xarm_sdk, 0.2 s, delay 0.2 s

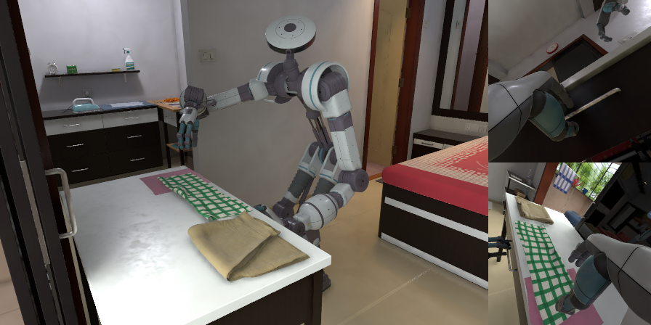R 708 -1 1023, 12 13 -98, 69 70 18, 90, tips 21 3 153, 30 113 154, 5 113 154. L 640 320 742, 99 -2 -14, -14 -1 -99, 35, tips 21 -30 153, 29 -86 154, 6 -86 154. Base. Camera 1290 1363 1394, -51 -81 -30, -84 54 -3
right.set_servo_cartesian([708.0, -1.5, 1023.4, 169.7, -0.1, 135.1])
right.set_gripper_position(643)
right.move_thumb(21.3, 2.5, 153.2)
right.move_index(30.1, 113.1, 154.5)
right.move_middle(5.4, 112.9, 154.4)
left.set_servo_cartesian([640.5, 320.2, 742.1, -98.2, -0.5, -90.9])
left.set_gripper_position(252)
left.move_thumb(21.3, -30.4, 153.4)
left.move_index(29.5, -86.0, 154.4)
left.move_middle(5.8, -86.1, 154.3)
base.move(0.0, 0.0, 0.0)

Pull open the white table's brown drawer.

right.set_gripper_position(642)
right.move_index(30.1, 112.4, 154.4)
right.move_middle(5.4, 113.1, 154.4)
left.set_servo_cartesian([651.9, 320.3, 741.1, -98.7, -0.6, -90.9])
left.set_gripper_position(255)
left.move_thumb(21.3, -30.0, 153.5)
left.move_index(29.4, -86.3, 154.5)
left.move_middle(5.7, -85.7, 154.0)
base.move(0.1, 0.0, 0.0)
